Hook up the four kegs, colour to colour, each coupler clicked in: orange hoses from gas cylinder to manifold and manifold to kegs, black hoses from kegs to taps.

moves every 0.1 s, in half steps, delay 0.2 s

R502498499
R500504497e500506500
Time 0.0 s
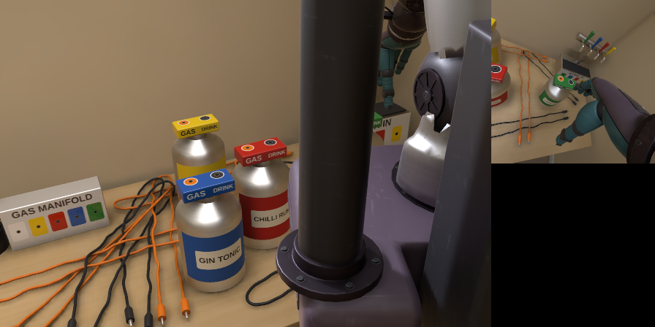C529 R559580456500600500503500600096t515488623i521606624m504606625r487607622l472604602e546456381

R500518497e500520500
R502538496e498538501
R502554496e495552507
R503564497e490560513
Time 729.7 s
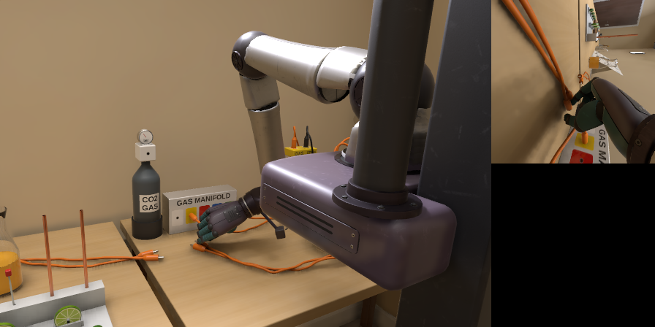C515 R481617479444570545434495425011t515528624i515565625m507543575r490540567l479539560e508497459

hold
R502512499i500501500
R502508499
R502504499i500501500
R504502500
R507502503
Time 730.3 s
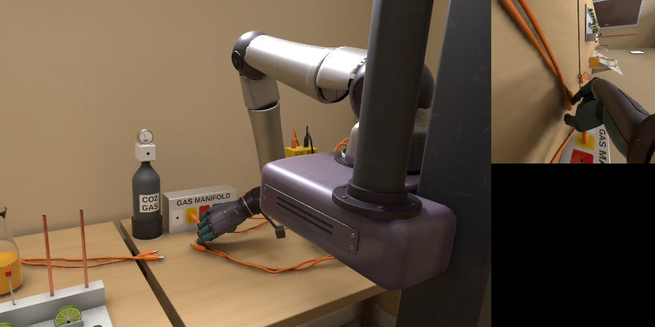C515 R481617479444570545434495425011t515528624i515565625m507543575r490540567l479539560e508497459

R509502506
R514502510
R515504512i501499500
R516504514i501497500
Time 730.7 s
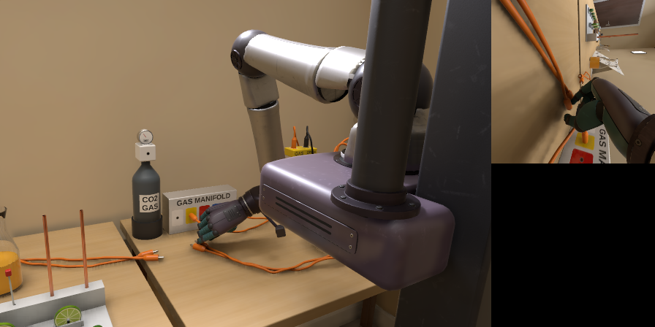C515 R482617480445571545434496425012t515528624i515568626m507543575r490540567l479539560e508496459

R516504514
R514506515i502494500
R512506511i502492499
Ri502490499
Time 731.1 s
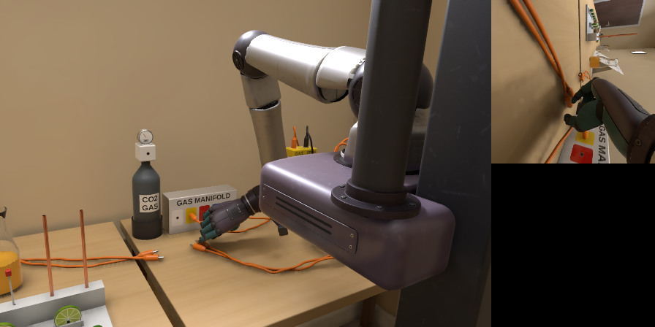C515 R483617482445570544435496424014t515528624i514571626m507543575r490540567l479539560e509497459

R507508507i502488498
Ri503487498
Ri503486497
Ri503485497
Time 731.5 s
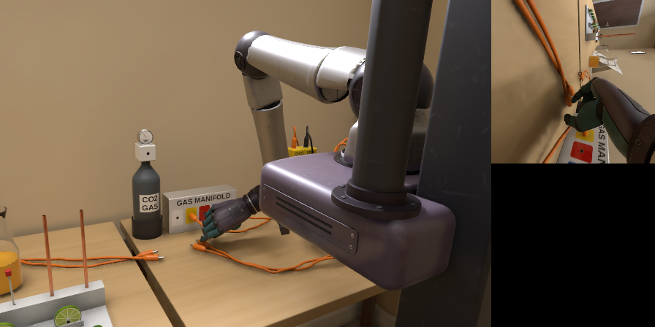C515 R484616482444570544435496424014t515528624i514572627m507543575r490540567l479539560e510497460

Ri503485497
R505508504i503484496
R503504501i503483496
R500500496i503483496
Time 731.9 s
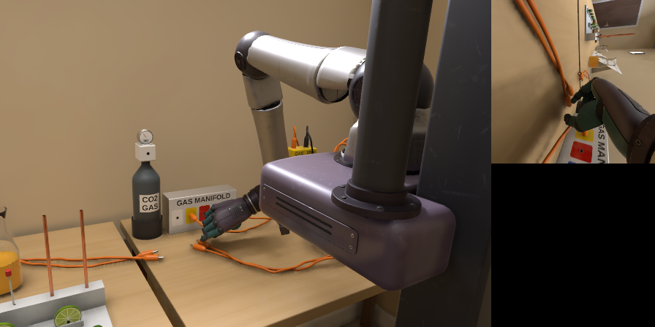C515 R484616482444570544435495424014t515528624i514570626m507543575r490540567l479539560e510497460

R496496493i503483496
R495496489
R489490486i501498499
R490490485i499508502
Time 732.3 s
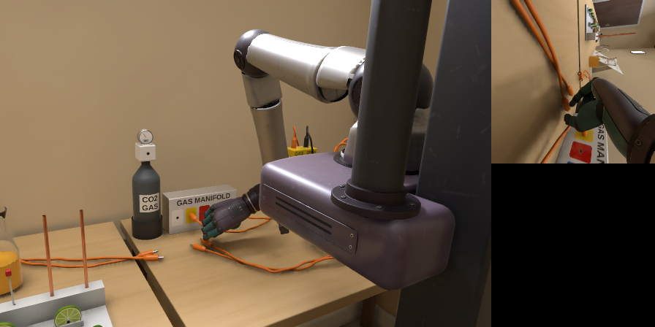C515 R484616482445571545434497425006t515528624i517554623m507543574r490540567l479539560e509496459

R492494486i498512503
R495496492i498510503
hold
Ri499502501
